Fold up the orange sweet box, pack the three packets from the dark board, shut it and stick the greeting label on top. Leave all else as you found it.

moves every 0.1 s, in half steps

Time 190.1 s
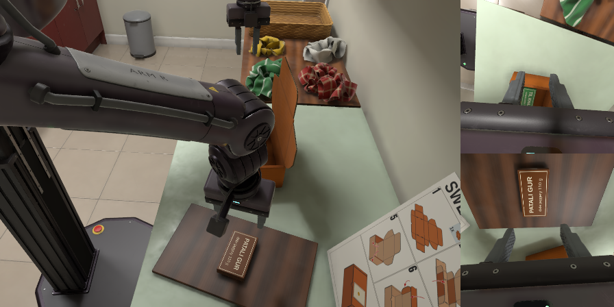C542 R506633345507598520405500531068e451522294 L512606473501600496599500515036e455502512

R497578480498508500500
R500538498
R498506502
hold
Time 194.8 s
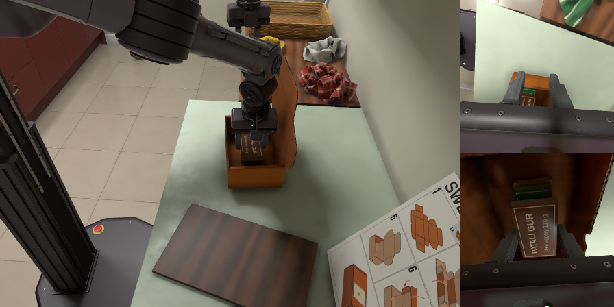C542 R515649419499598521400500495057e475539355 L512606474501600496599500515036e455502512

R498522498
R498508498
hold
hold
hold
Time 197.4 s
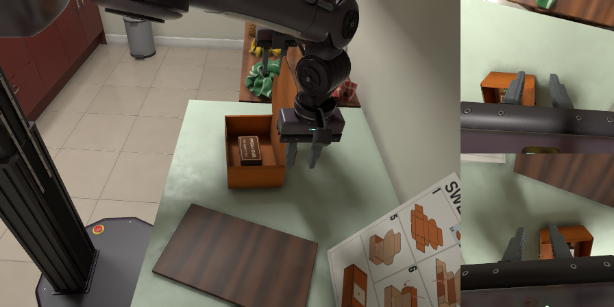C542 R537618371500600504400500496035e477517332 L532618468500600497600501505036e468512493

hold
hold
L498500500
hold
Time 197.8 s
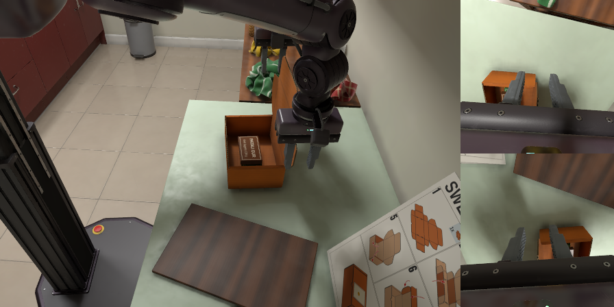C542 R536617370501600504400501496035e477517332 L531617468500600497600500505036e468512493

R498502502 L500500500
hold
hold
hold
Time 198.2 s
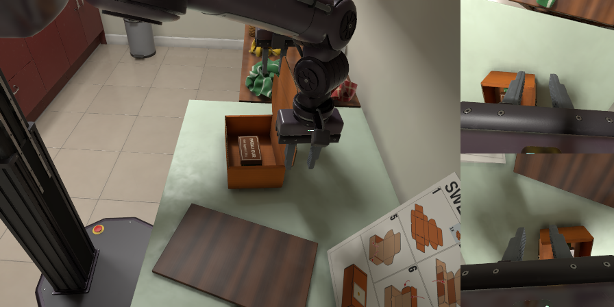C542 R536618370500600504400501496035e477517332 L532617468500600497600500505036e468512492

R496498498 L496498500
R496500508 L498502492
R496504530498498502500 L496506472
R495506548 L497508456
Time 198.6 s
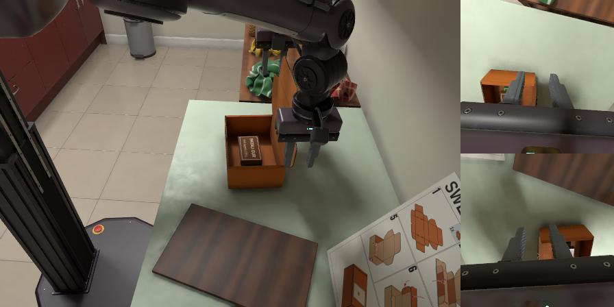C542 R536618372500600504400500495035e478518335 L532618466500600497600500505036e468513491

R493508552 L497510450
R494506540 L496508460500500498500
R495502520 L495502480
R494498504
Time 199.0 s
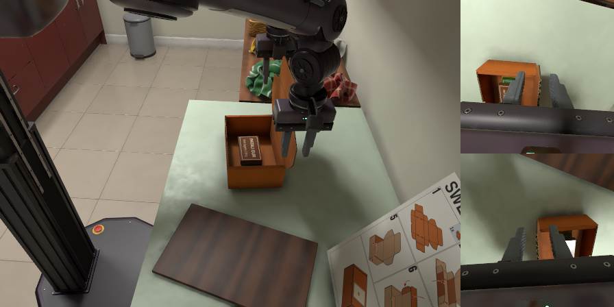C542 R536620382499600503400500495035e479519341 L532620457501600497600500505036e470514487

hold
R496498498500500500465 L496498500500500500464
hold
hold
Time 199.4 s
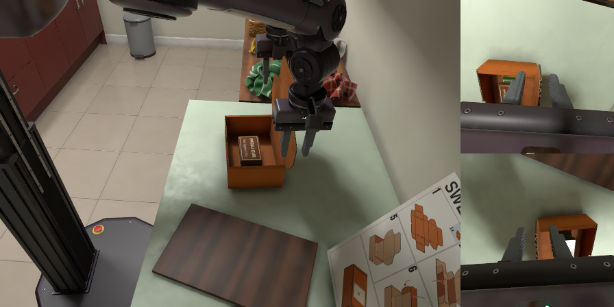C542 R536620382499600503400500495035e479519341 L532620457501600497600500505036e470514487

hold
hold
hold
hold
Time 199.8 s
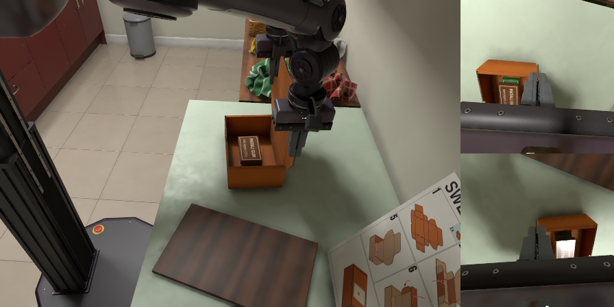C542 R536620382499600503400500495002e479519341 L532620457500600497600500505002e470514487

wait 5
R494496496 L496496500
R494494496
hold
hold
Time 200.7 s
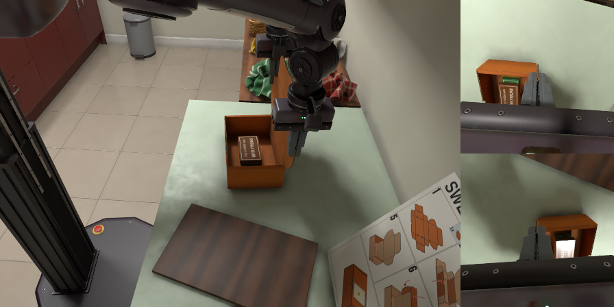C542 R535620382499600503400500495002e479519341 L532620457500600497600500505002e470514487

hold
R488498499500522500500 L486498501500478500500
R478498501500542498500 L478498497500458500500
R474498502500550498500 L474498496500450500500
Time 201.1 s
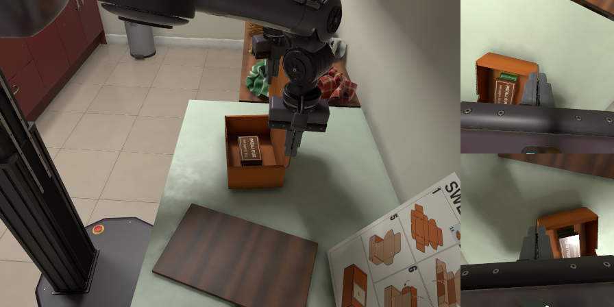C542 R533620382501600503401501515002e478520338 L529620456501600497597499525002e469515489

R474498506500550500500 L474498494500450500500
R474500508500550500500 L475498491498450500500
R477500509500550500500 L477498489498450502500
R477498511500550502500e500508504 L479498485498450502500
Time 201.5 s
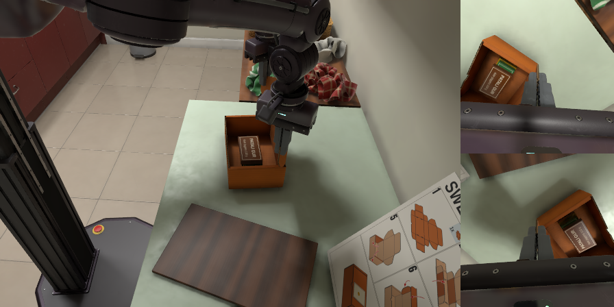C542 R528620384502600502414501552002e477523334 L524620454502600498580500560002e467518494

R479498513502550502500 L479498483500450500500
R479498515500552500500 L481498483500450500500e498510498
R481498517500552500500 L481498481498450500500e504510494
R483498517500550500500 L485496479500450500500
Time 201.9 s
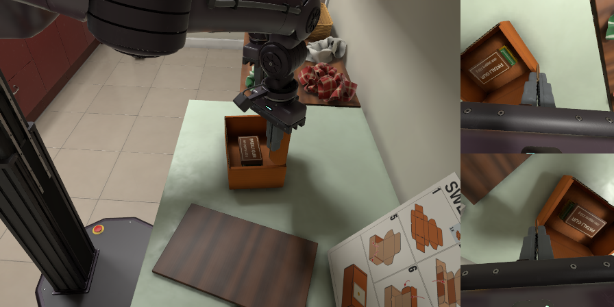C542 R524620387503600502441500581002e476525333 L521620451503600499551499586002e466520495

R485498519500550500500 L487498479500450500500
R487498519500550500500 L489498479498450500500
R487498521500548500500 L489498479498450500500
R489498521500546500500 L493498478500454500500
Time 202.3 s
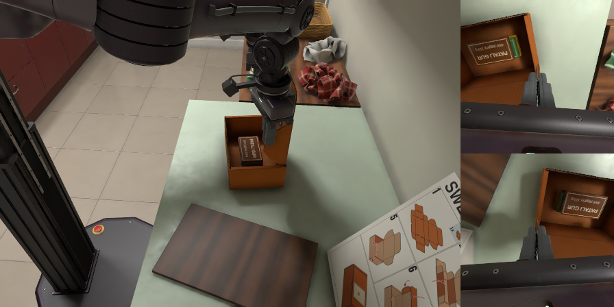C542 R522620392503600500475500597002e476528335 L519620446503600500515500599002e467523494

R493498518500544500500 L495498480500456500500
R495498518500542500500 L497498480500458500500
R495500516500538496500 L495500482500464498500e505508482
R486508509501520484500 L487506491499480486500e493504514
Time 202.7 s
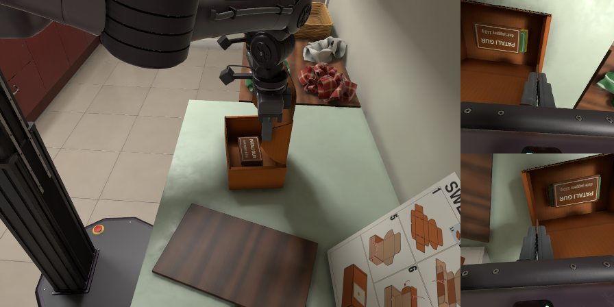C542 R521620395505600499504500600002e476531339 L519620442505600501486499599002e467526491

R480514501502504472500 L478512497500494472500
R472516496502498466500e485508453 L472516500500500468500
R474518496502498468500e486506461 L474518500500502468500
R478520497502500466500e484514469 L478520499502502468500
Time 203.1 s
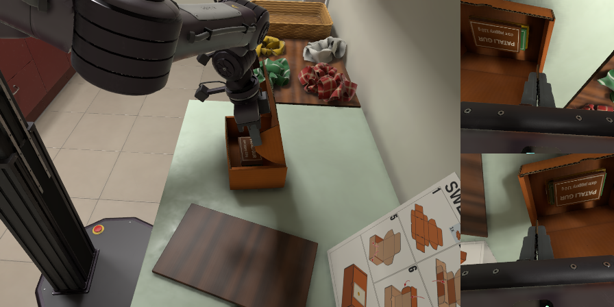C542 R516624395530595501503498600002e473533328 L514624442530595502487502599002e463528501

R480522499502500468500e483522475 L480522499500500468500
R482524499502500468500e485520481 L480524499500500468500
R484524499502500468500 L482524499500500468500
R482522499500500468500 L482524499500500468500
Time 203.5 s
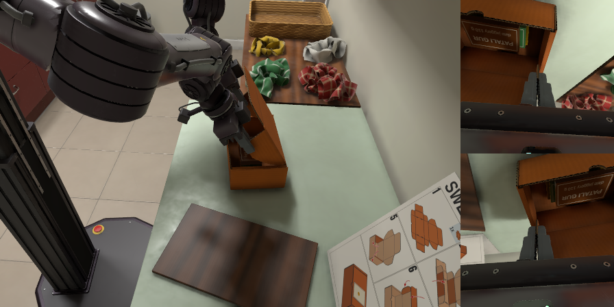C542 R513629395551586503502496600002e470537323 L511629441551586503487504599002e459532505

R484520499500500470500 L482522499500500470500
R490512499501500482500 L486514501501500482500
hold
R500500500
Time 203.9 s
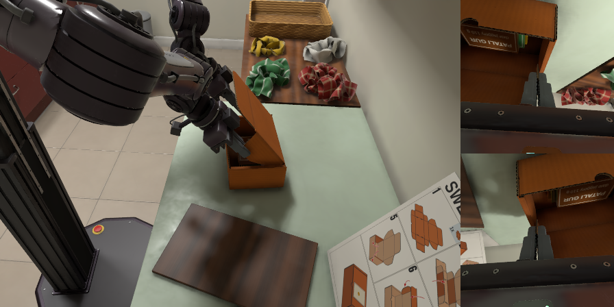C542 R511632395562578503501495600002e469537322 L509632442562578504488504599002e457534506

hold
R498498498500502498516
L498500500498500498500
hold
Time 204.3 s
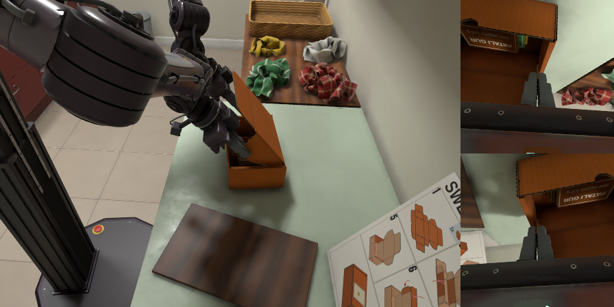C542 R511632395563578503501495600002e469538322 L509632442562578504488505599002e457534506

hold
hold
hold
R492500502
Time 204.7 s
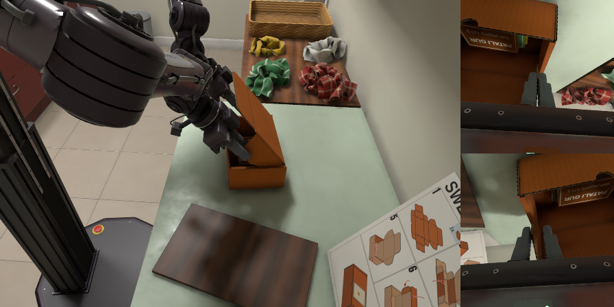C542 R511632394563578503502495600018e469538322 L509632442563578504488504599002e457534506

R468502500498498498500
R446502495496492496540e500494498
R461498480487476487540e514460505
R488492467479462479540e527430510
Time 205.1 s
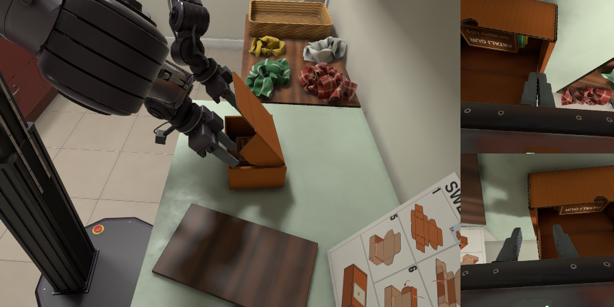C542 R504632392568573506489503599054e470534322 L509632442563578504488505599002e457534506

R502490466481464479540e523436517
R504492474485472485532e515456515
R503494478487476487500e502480496
R503494480487476487500e480516463
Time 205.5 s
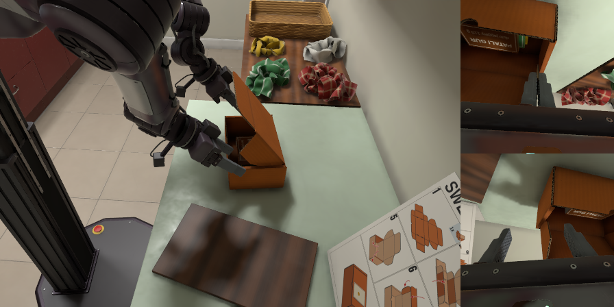C542 R505631386573567512470515594079e473524324 L509632442563578504488505599002e457534506

R505492476487472485500e460540438
R506490474487468483500e459538442
R507490476487464481500e461526450
R509490489487456479500e463516454
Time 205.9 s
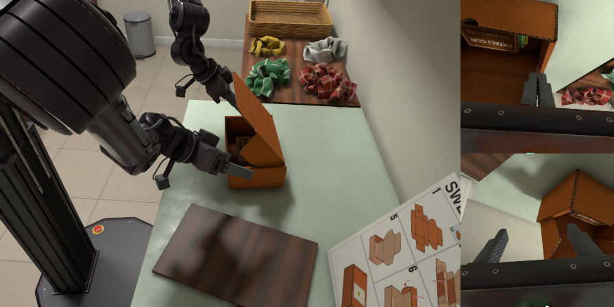C542 R506629381577559526449531580090e465530311 L509632441563578504488505599002e457534506

R512488501489448479500e468506460
R513488511493442480500e468498462
R513488515495440482500e468498464
R509490517495440482500e472500472
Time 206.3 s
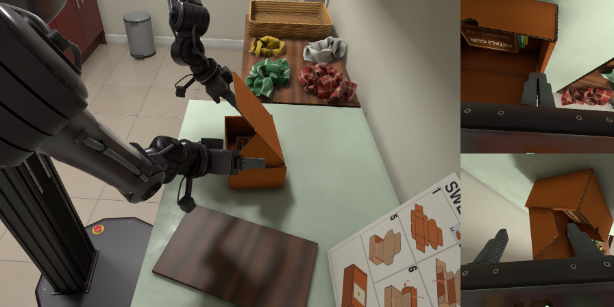C542 R510627383569551551428543555090e457531302 L509632441563578504488505599002e457534506

R509490517495440484500e479500479
R509490517495442484500e485502487
R507492518495442484500e494508496
R509496523495444486500e507512510
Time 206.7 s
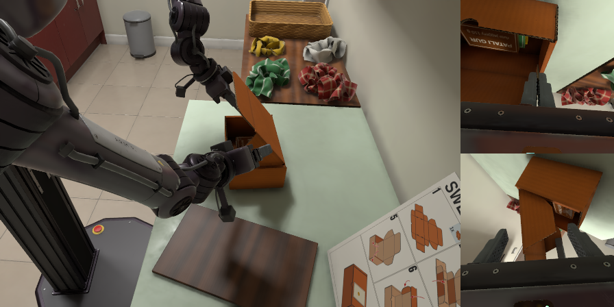C542 R512625387543545578418556512090e454531299 L509632441563578504488505599002e457534506

R512502531495452488500e517518523
R513514545498472492500e522530535
R515522549500490498469e522534539
R508516534
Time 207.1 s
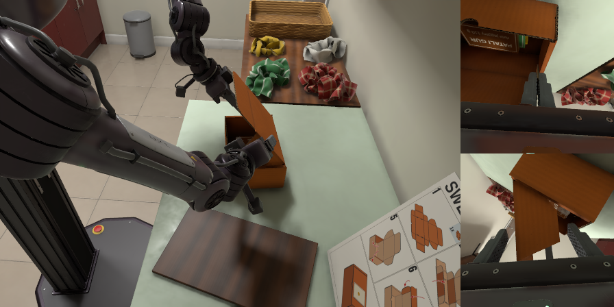C542 R515628395530545584420560497090e457537305 L509632441563578504488505599002e457534506

hold
hold
hold
hold
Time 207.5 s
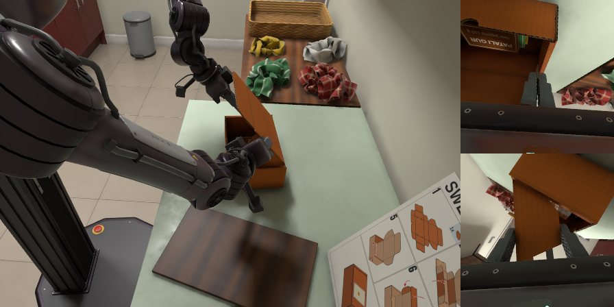C542 R516629396530545584420560497064e458537306 L509632441563578504488505599002e457534506

hold
hold
R498500502498500500492
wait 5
L498498500500500500516
hold
hold
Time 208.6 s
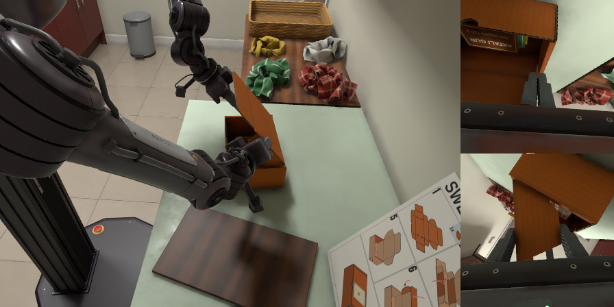C542 R516629396530545584420560497064e458537306 L509632441563578505488504599004e457534506

hold
hold
hold
L484500501500502500500
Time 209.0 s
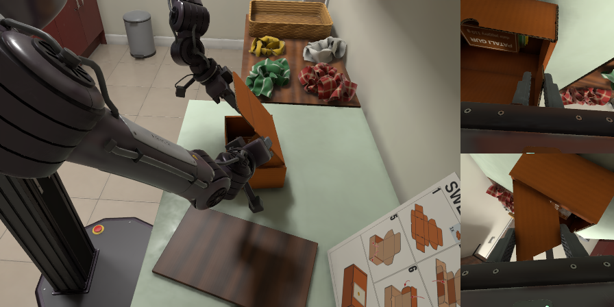C542 R516629396530545584420560497064e458537306 L509632441563578504488504599019e457534506

L456502499502504500500e489510513
L438484504508514504540e481502525
L437450514517530511540e480474537
L445424521523542517540e480454541
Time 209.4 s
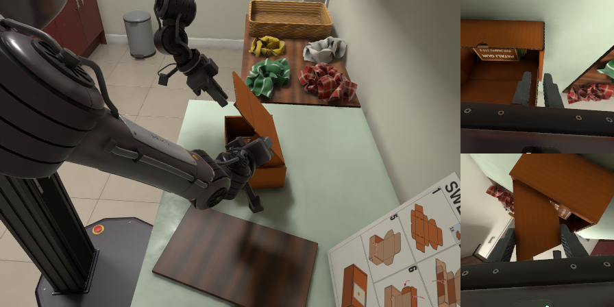C542 R516629396530545584420560497064e458537306 L496625443559581501504496600018e454532512

L451416523525546519540e484446533
L461420518525548519540e491444525
L477426509523550519538e497444514
L496436496519552519500e502446504
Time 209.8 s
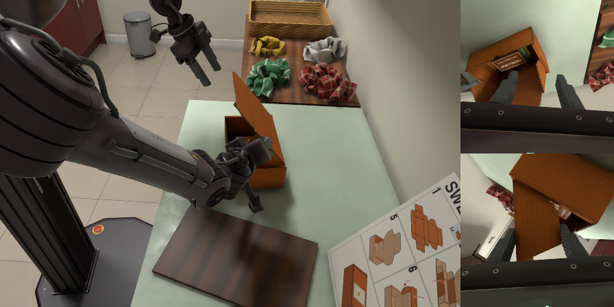C542 R516629396530545584420560497064e458537306 L489608445546589496542482589064e451520518

L511442485515552519500
L519448479515552517500
L523452475513554517500
L526454472511554517500
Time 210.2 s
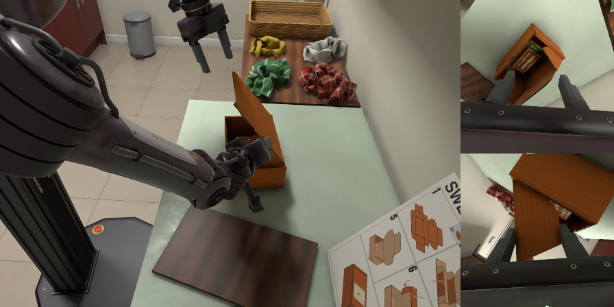C542 R516629396530545584420560497064e458537306 L494597440530595489576482562066e453511516

L530456472509554517500
L546474467507552516500e535476452
L568498460503546514500e544486435
L581518453499542514500
